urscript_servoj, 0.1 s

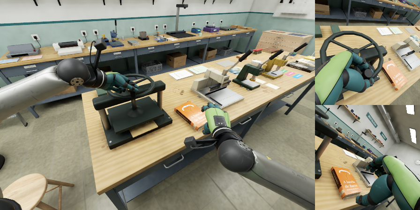R joints 59 35 -70 130 0 -80 70, 534 -32 208, 59 14 -79, 77 17 61, 73, tips 15 3 125, 21 90 126, 4 91 125, -12 91 122, -28 93 108. L joints 67 80 -51 126 70 -59 108, 519 265 307, 35 -72 -60, -80 -56 20, 8, tips 15 -34 125, 23 -55 125, 7 -59 127, -10 -40 67, -22 -39 59. Camera 131 28 583, 73 26 -63, 33 -94 0
servoj([1.0278, 0.6052, -1.2218, 2.2625, 0.0028, -1.4025, 1.2222]) # right
rq_move(61) # right
set_thumb([0.015, 0.003, 0.125]) # right
set_index([0.021, 0.090, 0.126]) # right
set_middle([0.004, 0.091, 0.125]) # right
set_ring([-0.012, 0.091, 0.122]) # right
set_little([-0.028, 0.093, 0.108]) # right
servoj([1.1742, 1.3956, -0.8884, 2.2073, 1.2239, -1.0374, 1.8937]) # left
rq_move(235) # left
set_thumb([0.015, -0.034, 0.125]) # left
set_index([0.023, -0.055, 0.125]) # left
set_middle([0.007, -0.059, 0.127]) # left
set_ring([-0.010, -0.040, 0.067]) # left
set_little([-0.022, -0.039, 0.059]) # left

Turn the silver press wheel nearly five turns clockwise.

servoj([1.0285, 0.6015, -1.2228, 2.2583, 0.0022, -1.4041, 1.2212]) # right
set_thumb([0.015, 0.002, 0.124]) # right
set_ring([-0.012, 0.091, 0.121]) # right
set_little([-0.028, 0.092, 0.108]) # right
servoj([1.1178, 1.5789, -0.8791, 2.1191, 1.4372, -0.8886, 1.6453]) # left
rq_move(251) # left
set_thumb([0.015, -0.038, 0.124]) # left
set_index([0.023, -0.056, 0.125]) # left
set_middle([0.006, -0.053, 0.124]) # left
set_little([-0.021, -0.039, 0.059]) # left
